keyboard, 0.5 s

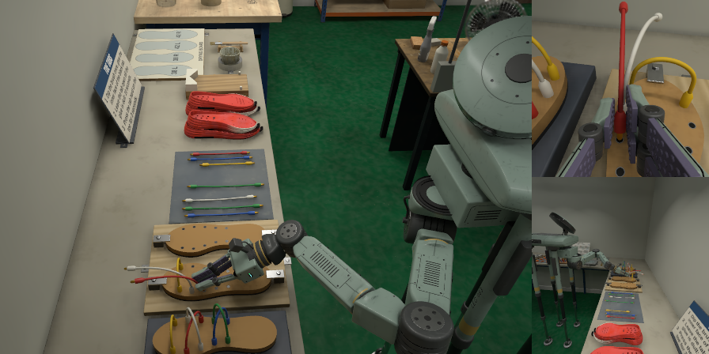R -127 953 690, -88 43 -21, -24 -2 97, 10. Base. Camera 1027, 2 66 75, 100 -3 0

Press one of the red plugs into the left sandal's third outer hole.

> d8 f4 w1 x10
